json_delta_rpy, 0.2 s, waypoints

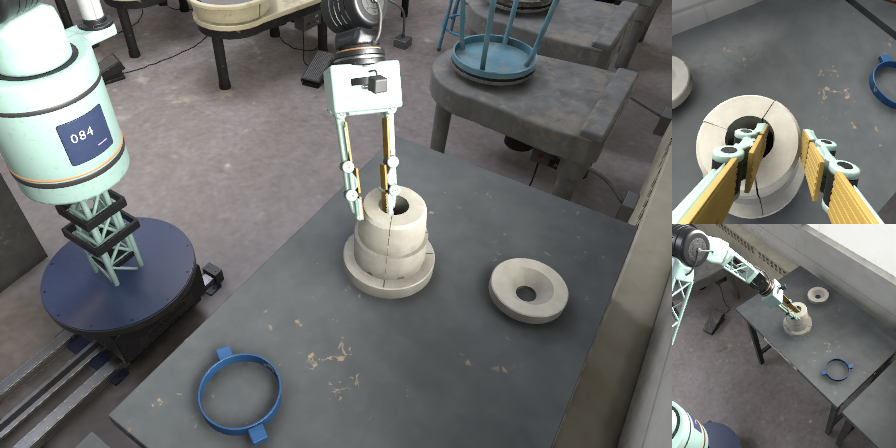R 906 69 165, 40 -41 -82, -70 -71 1, 41. Camera 1249 -548 808, -40 59 -70, 83 56 0

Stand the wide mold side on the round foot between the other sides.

{"arm": {"position": {"x": 0.0, "y": -0.1, "z": -1.0}, "rotation": {"roll": 0.3, "pitch": -0.4, "yaw": 0.0}, "grip": 0.30}}
